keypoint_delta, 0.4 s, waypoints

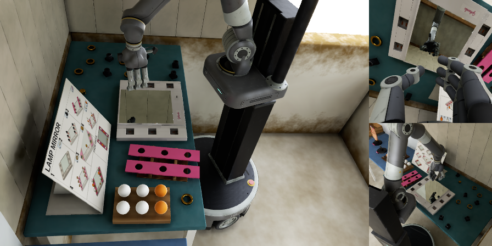R -116 914 1066, 1 100 0, 41 -1 -91, 28, tips 0 -26 175, 30 25 178, 0 25 178, -30 25 178. Base. Camera 1923, 8 73 68, 99 -11 0

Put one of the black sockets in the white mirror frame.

R420540617497499505501500495t500497502i500502501m500502501r500502501
